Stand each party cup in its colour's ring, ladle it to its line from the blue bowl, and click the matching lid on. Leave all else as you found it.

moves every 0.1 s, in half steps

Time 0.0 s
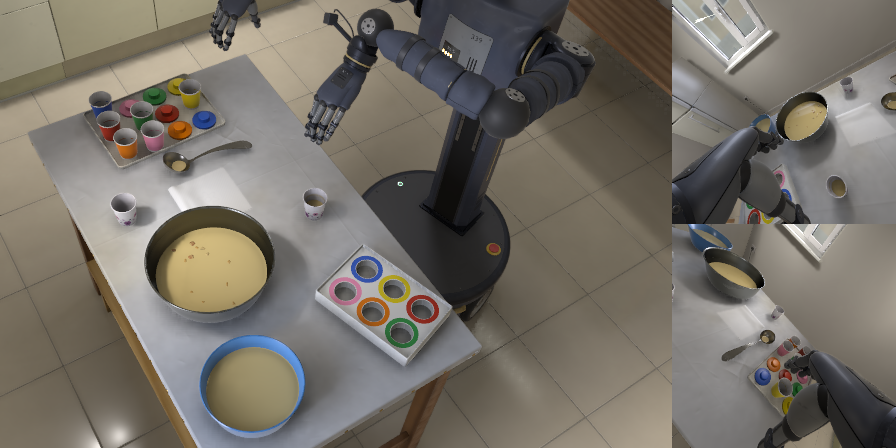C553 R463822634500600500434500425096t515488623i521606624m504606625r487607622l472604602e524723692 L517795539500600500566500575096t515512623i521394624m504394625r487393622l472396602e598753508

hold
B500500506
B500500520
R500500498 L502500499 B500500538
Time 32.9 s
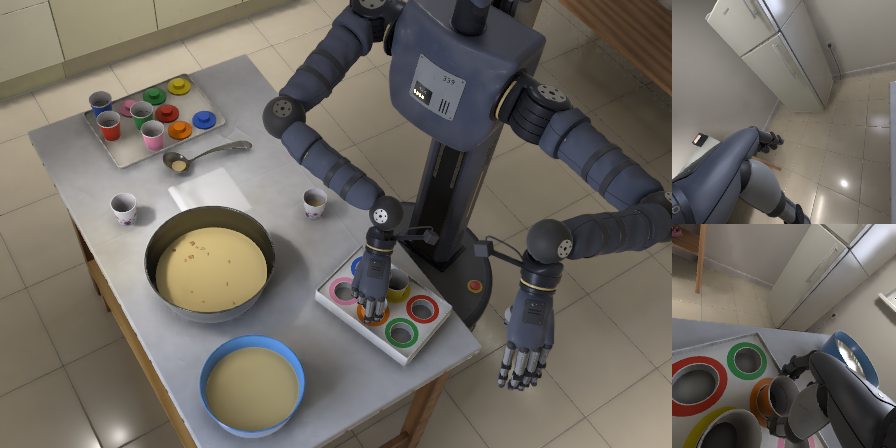C553 R548863466500600500481500402051t514514624i524579625m506580625r490541559l478541554e494803545 L596795405500600500517500599096t515512623i521394624m504394625r487393622l472396602e670770464

Rt500492500i500509500m500509500r500500502l500499502
Rr500499505l501498503
Rt501495500
Rr500500504l501499503
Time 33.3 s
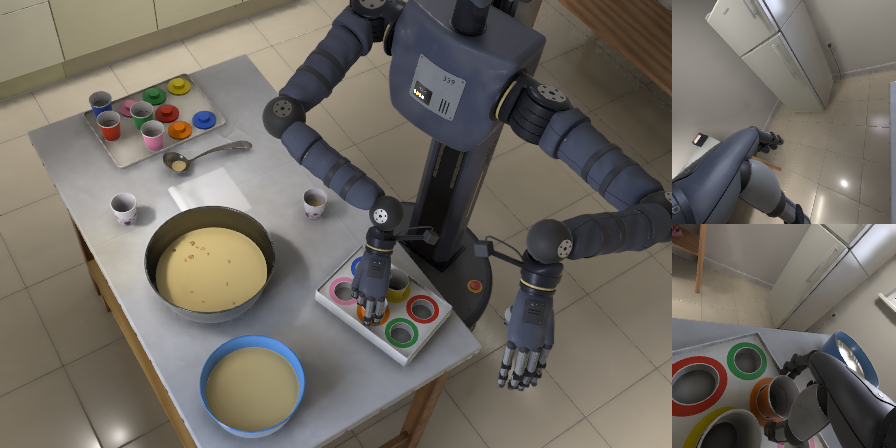C553 R548863466500600500481500402067t514506624i524588625m506588625r490540563l479539556e494803545 L596795405500600500517500599096t515512623i521394624m504394625r487393622l472396602e670770464

Rr500500502
Rr500500502
Rl500500501
Rl500500501
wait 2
R500490500
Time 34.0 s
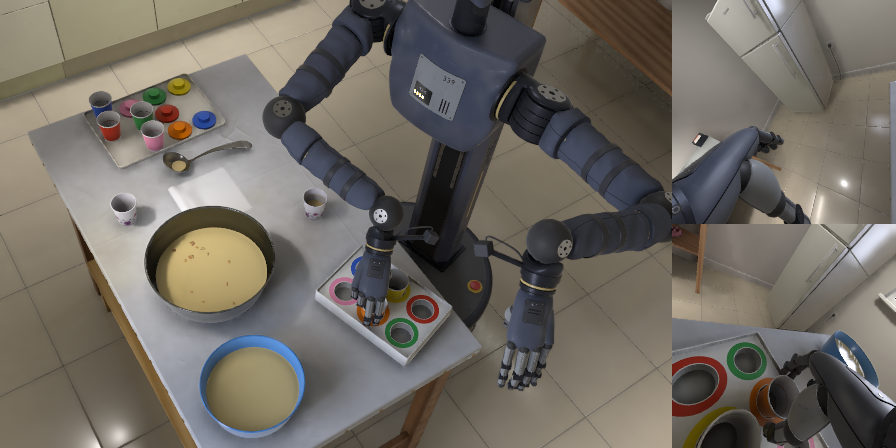C553 R548863466500600500481500402068t515505624i524588625m506588625r490540566l479539559e494803545 L596795405500600500517500599096t515512623i521394624m504394625r487393622l472396602e670770464

R500474500
R500454500
R498440501e491462494
R495436505
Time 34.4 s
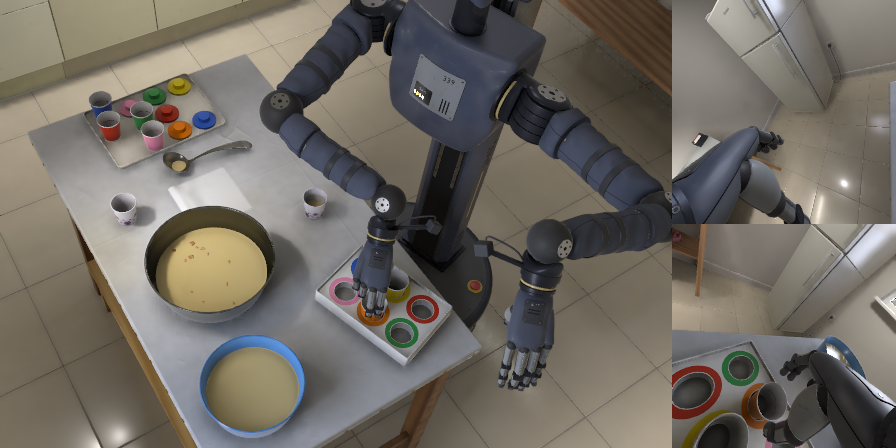C553 R547852466500600500481500402068t515505624i524588625m506589625r490540566l479539559e492797545 L596795405500600500517500599096t515512623i521394624m504394625r487393622l472396602e670770464

R487440509500502500500
R475456518500504500500
R458474529500506500500
R438488542500508500500
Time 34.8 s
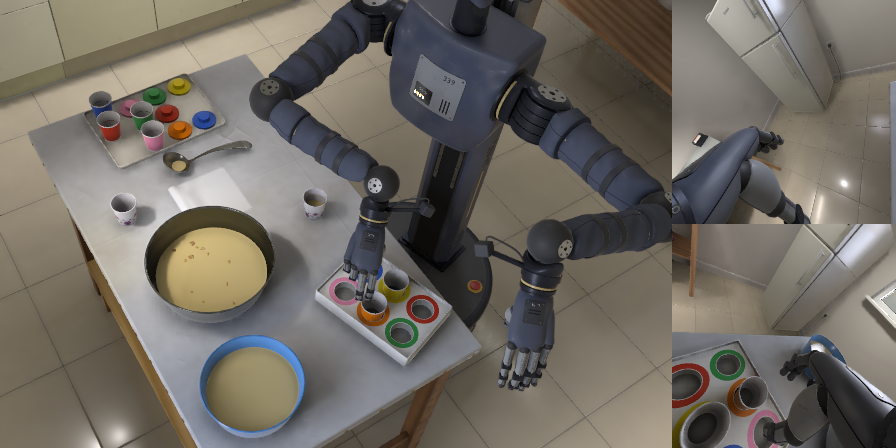C553 R540844471500600500477500403068t515505624i524588625m506589625r490540566l479539559e486793548 L596795404500600500517500599096t515512623i521394624m504394625r487393622l472396602e670770464

R423496553500510500500e440490559
R415500559502510499500
R413500561502510499500
R411502560500510500500
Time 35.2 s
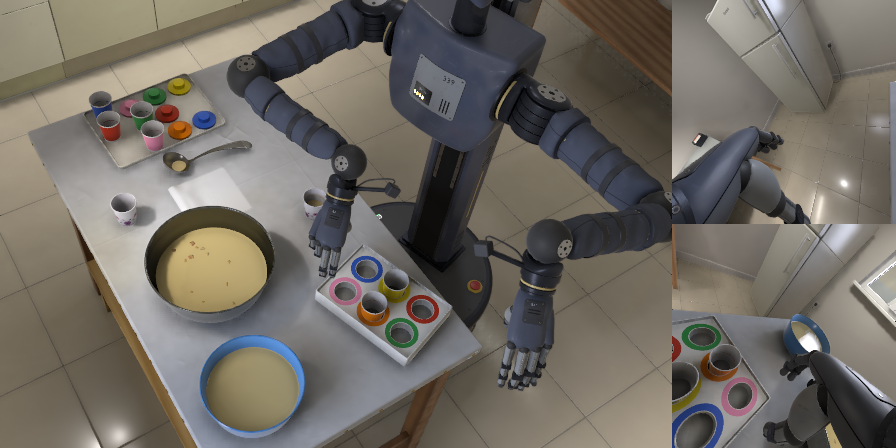C553 R524844483500600500471500404068t515505624i524588625m506589625r490540566l479539559e473792564 L596795405500600500517500599096t515512623i521394624m504394625r487393622l472396602e670770464

R411502558500512500500e450492586
R413500559502512500500e459488582
R413500561502512500500e464490588
R412500563500510500500e471490592
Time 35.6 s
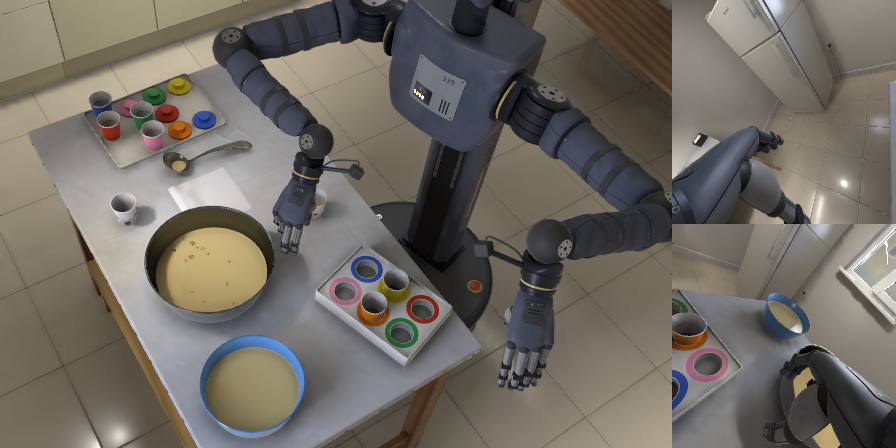C553 R505844497500600500462500407068t515505624i524588625m506589625r490540566l479539559e464790584 L596795405500600500517500599096t515512623i521394624m504394625r487393622l472396602e670770464

R412500563500510500500e477488593
R414500563500512500500e483488593
R416500564502512500500
R416500564502512500500
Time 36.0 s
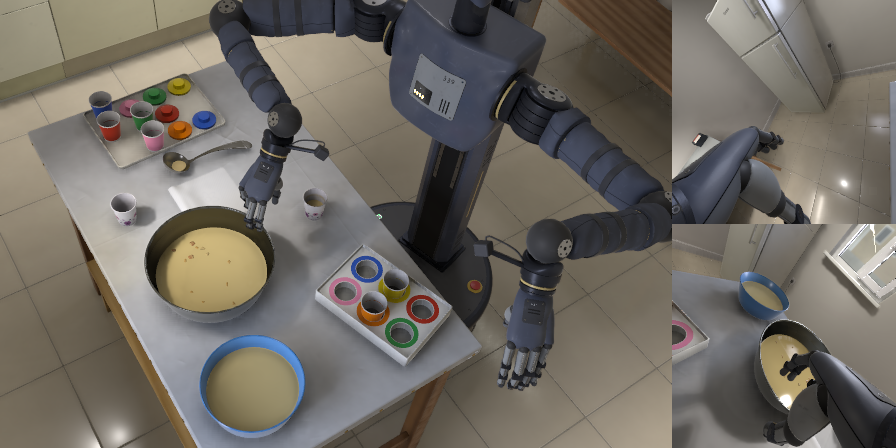C553 R483844513500600500453500412068t515505624i524588625m506589625r490540566l479539559e460787605 L596795405500600500517500599096t515512623i521394624m504394625r487393622l472396602e670770464

R416500564500510500500
R416500565500510500500
R415500567500512500500
R417500568500512500500
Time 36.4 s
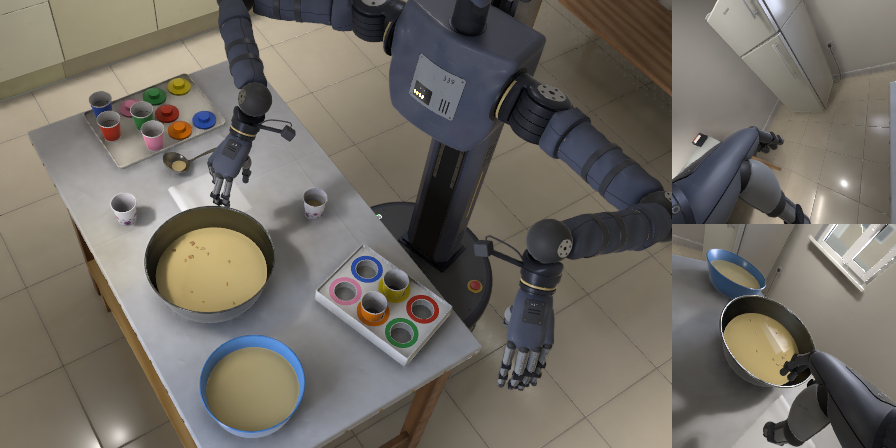C553 R467844526500600500447500415068t515505624i524588625m506589625r490540566l479539559e462785625 L596795405500600500517500599096t515512623i521394624m504394625r487393622l472396602e670770464

R418500566500512500500e517482570
R418500566502512500500
R419498568502512500500
R419500570500512500500
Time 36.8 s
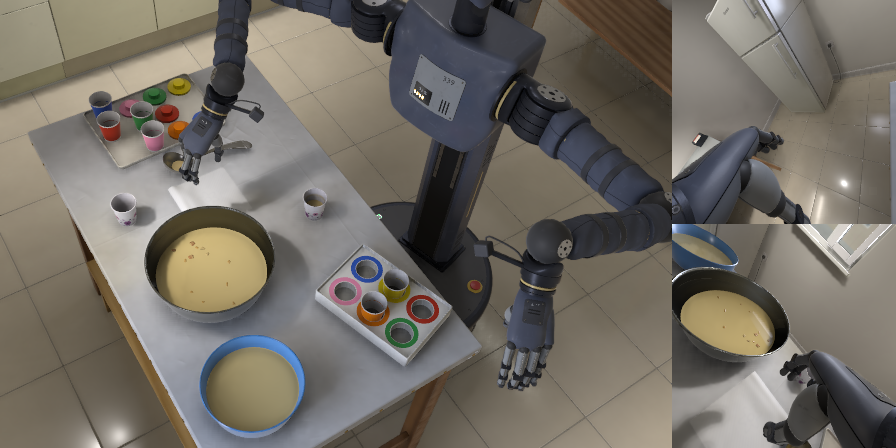C553 R449844542500600501439501421068t515505624i524588625m506589625r490540566l479539559e466782641 L596795405500600500517500599096t515512623i521394624m504394625r487393622l472396602e670770464

R419500570500510500500
R419500568500510500500
R419500568500512502500
R421500569500512502500
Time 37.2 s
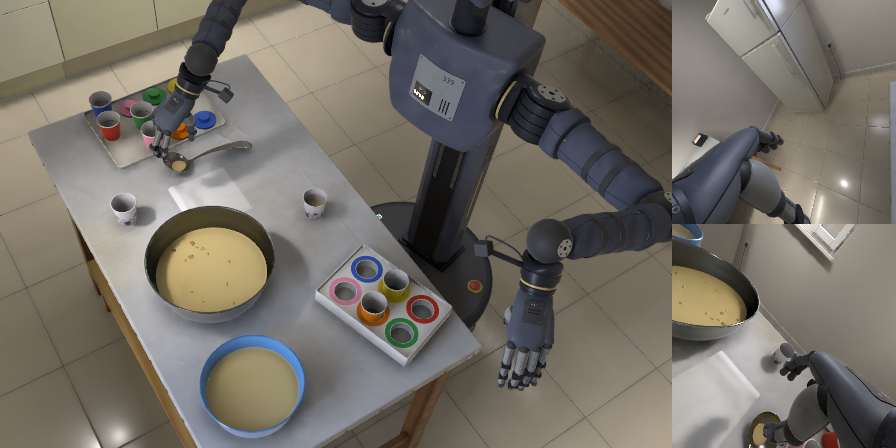C553 R431844557500600500433500426068t515505624i524588625m506589625r490540566l479539559e472781651 L596795405500600500517500599096t515512623i521394624m504394625r487393622l472396602e670770464

R420500571500512500500
R420500571500512500500
R420500571500512500500
R420500571500512500500
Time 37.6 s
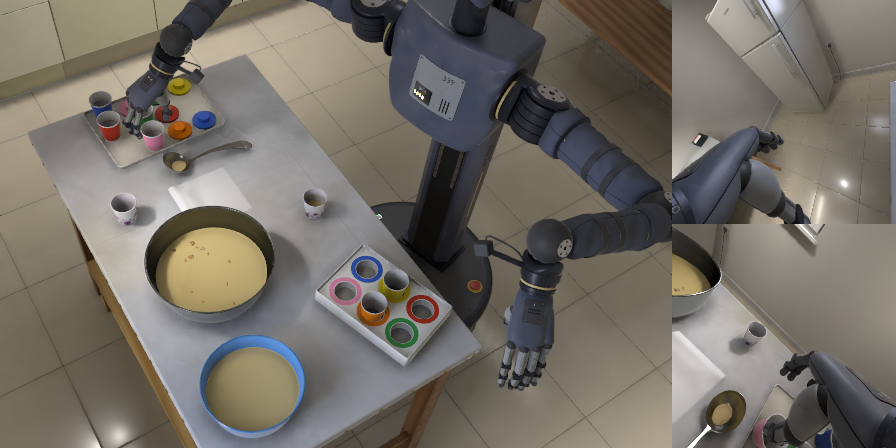C553 R413844574500600500426500432068t515505624i524588625m506589625r490540566l479539559e475780656 L596795405500600500517500599096t515512623i521394624m504394625r487393622l472396602e670770464

R421500569500510500500
R421500569502510500500
R420500571501512502500
R420500571500512502500
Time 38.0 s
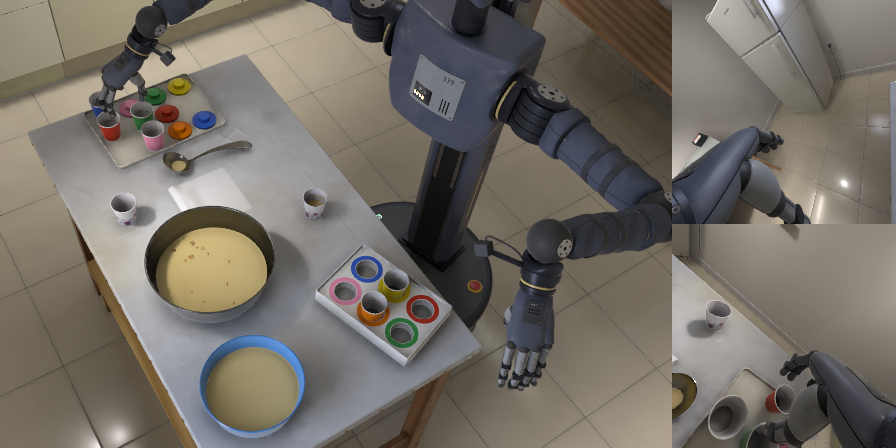C553 R394844592500600500420500440068t515505624i524588625m506589625r490540566l479539559e474780655 L596795405500600500517500599096t515512623i521394624m504394625r487393622l472396602e670770464

R421500569500512500500
R424500565500512500500e480504472
R429502563502510500500e480500466
R442508551501508502500
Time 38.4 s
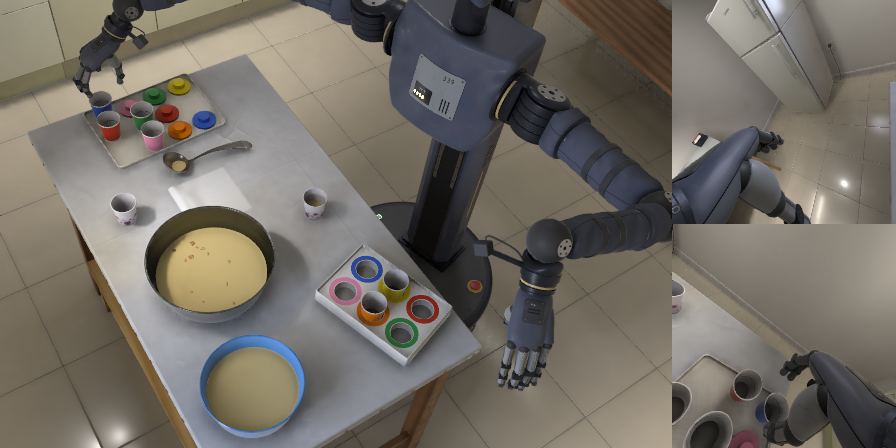C553 R379844605501600500416501446068t515505624i524588625m506589625r490540566l479539559e470781649 L596795405500600500517501599096t515512623i521394624m504394625r487393622l472396602e670770464

R458520537500506502500
R476538523
R487546511502502500500
R495536503
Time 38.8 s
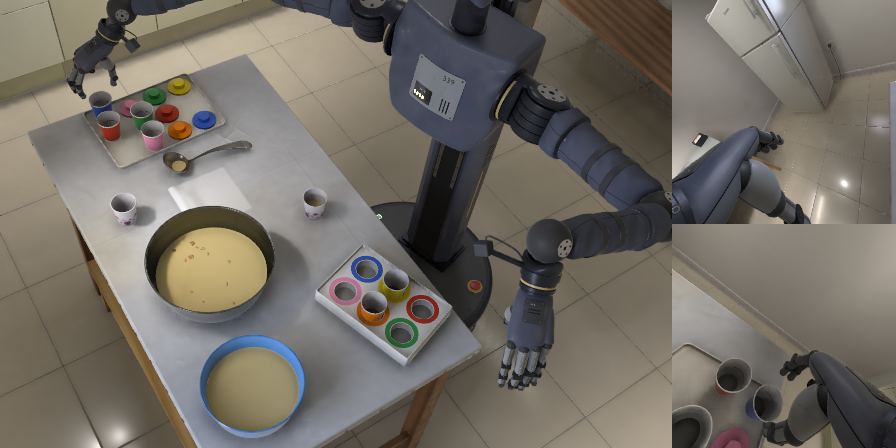C553 R373853611501600500414501448068t515505624i524588625m506589625r490540566l479539559e467785642 L596795405500600500517500599096t515512623i521394624m504394625r487393622l472396602e670770464

R500520500
hold
R500500500
hold
hold
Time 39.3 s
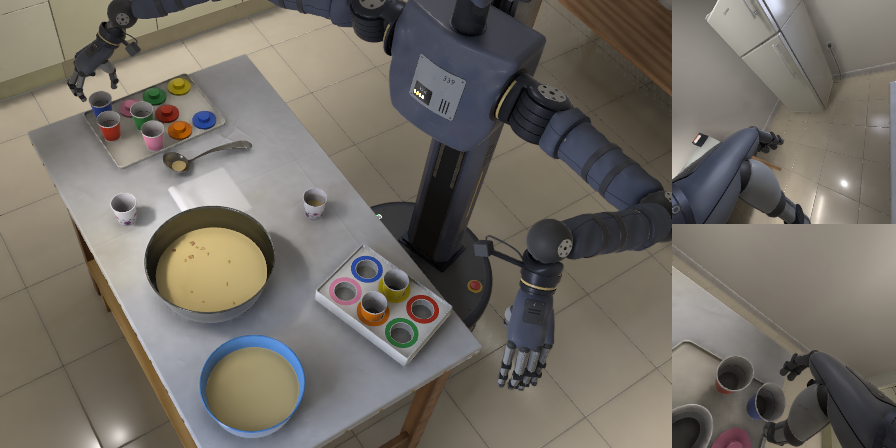C553 R373854611500600501414501449068t515505624i524588625m506589625r490540566l479539559e467786641 L596795405500600500517500599096t515512623i521394624m504394625r487393622l472396602e670770464

hold
R500506500
R500514502
R500522502
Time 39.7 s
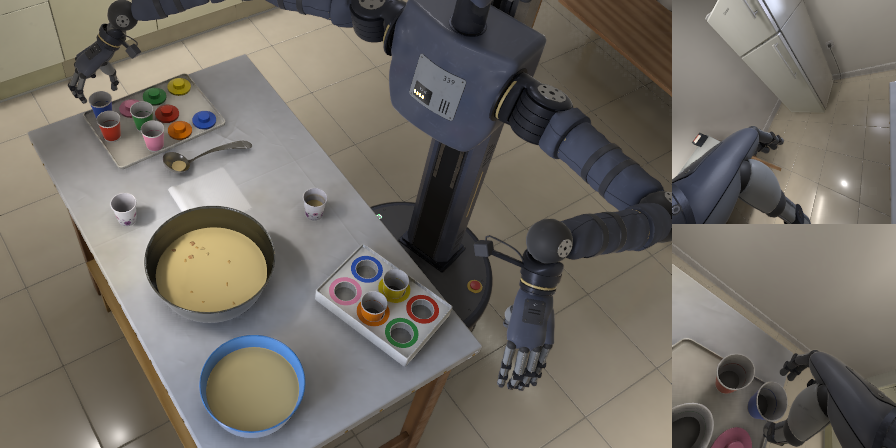C553 R373856611500600501414501448068t515505624i524588625m506589625r490540566l479539559e467786641 L596795405500600500517500599096t515512623i521394624m504394625r487393622l472396602e670770464

R500530502
R502532500
R502528500t500505500i500494500m500496500
R500522500t500512500i500488500m500488500
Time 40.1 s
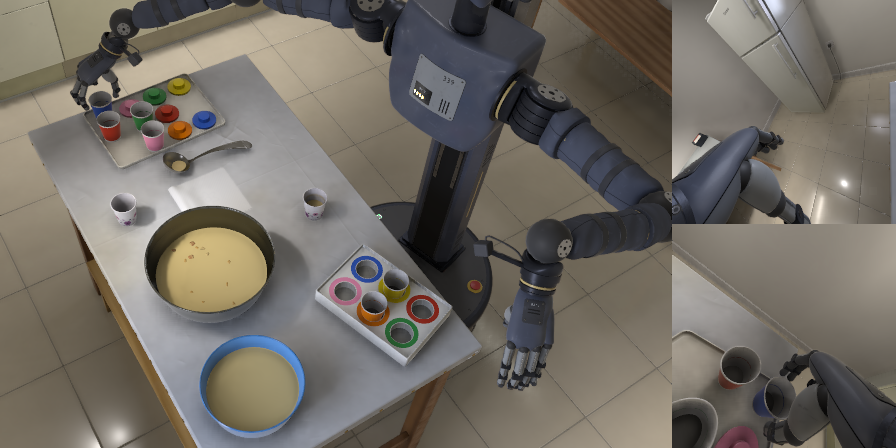C553 R373863611500600501414501448063t515508624i524585625m506587625r490540566l479539559e466789639 L596795405500600500517500599096t515512623i521394624m504394625r487393622l472396602e670770464

R500516500t500512500m500488500
R500508500t500505500i500495500m500495500
Rt500499500i499500500
Rt500504500i499498500m500499500r500500499l500501499
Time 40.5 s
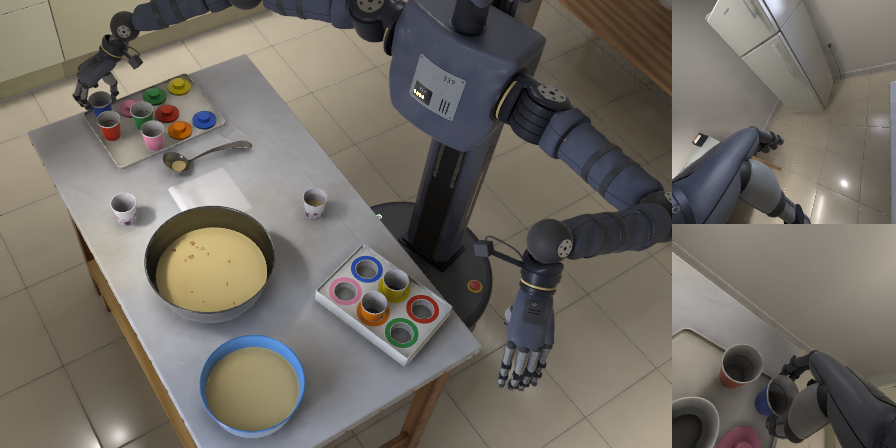C553 R373864611500600501414500449050t515514624i524578625m506579625r490540566l479539559e466790638 L596795405500600500517500599096t515512623i521394624m504394625r487393622l472396602e670770464

Rr500500497l501501498
Rt500506499i500496500m500497499l501501497
Ri500496500m500497499r500500497
R500498500r500500497l500500498
R500490500m500497500l500500498
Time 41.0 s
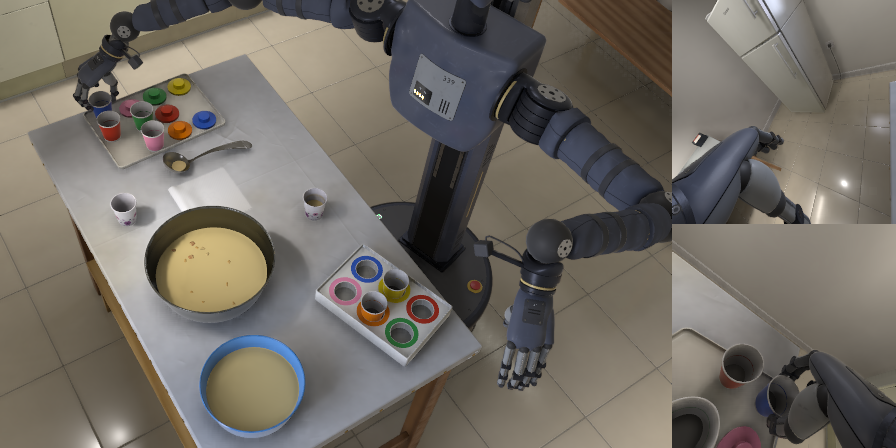C553 R373864611500600501414501448048t515515624i524577625m506578625r490540562l479540556e466790638 L596795405500600500517500599096t515512623i521394624m504394625r487393622l472396602e670770464

R500476502t501505500r500501498l500501498
R500454502r500501498
R500438500
R500430500
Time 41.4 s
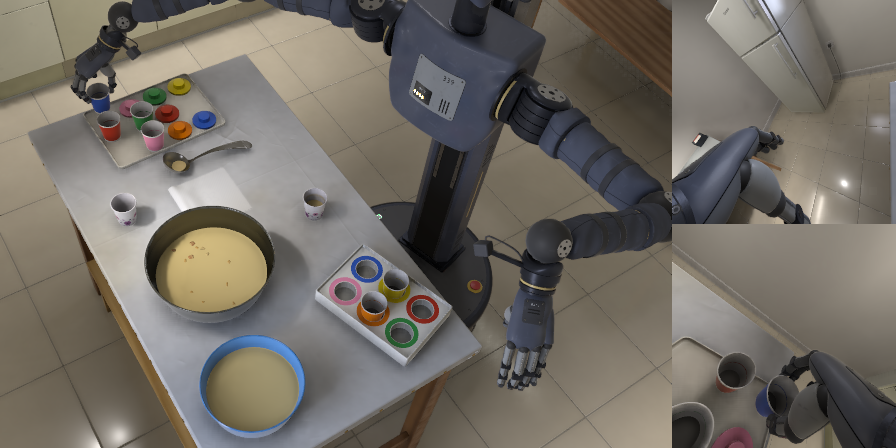C553 R373855611500600501414501448047t515515624i524577625m506577625r490541560l479541554e467786641 L596795405500600500517500599096t515512623i521394624m504394625r487393622l472396602e670770464

R502430499
R510440492
R519450482500498500500
R535466467500496500500
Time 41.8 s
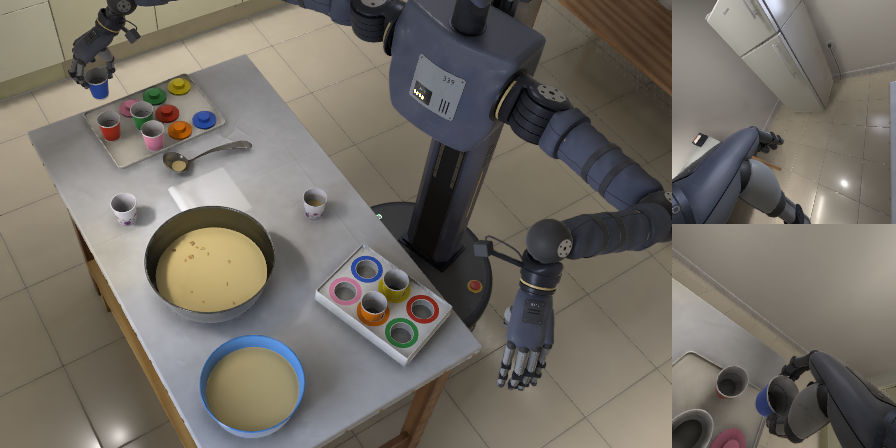C553 R375842609500600501415500448047t515515624i524577625m506577625r490541560l479541554e469782647 L596795405500600500517500599096t515512623i521394624m504394625r487393622l472396602e670770464

R551480453498494500500
R565488440498492500500
R573490430500490500500
R576492426500490500500
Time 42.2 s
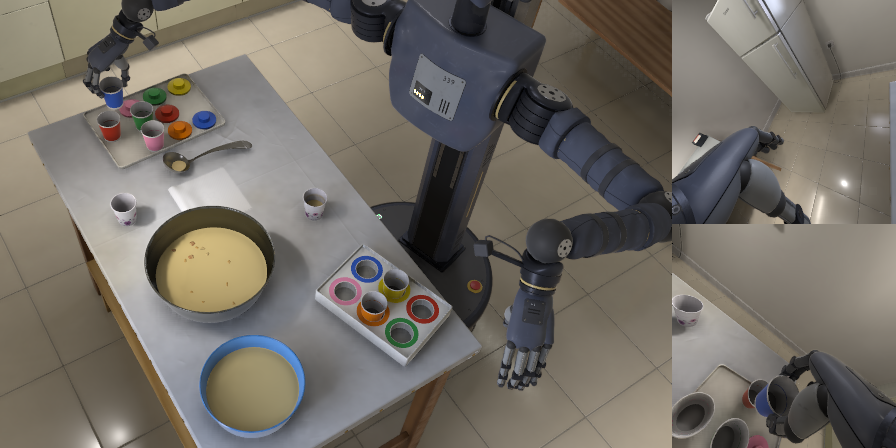C553 R388838596500600500418500443047t515515624i524577625m506577625r490541560l479541554e474780654 L596795405500600500517500599096t515512623i521394624m504394625r487393622l472396602e670770464

R576492426500492498500
R578492429500492498500
R578492429500490500500
R576492426498490500500
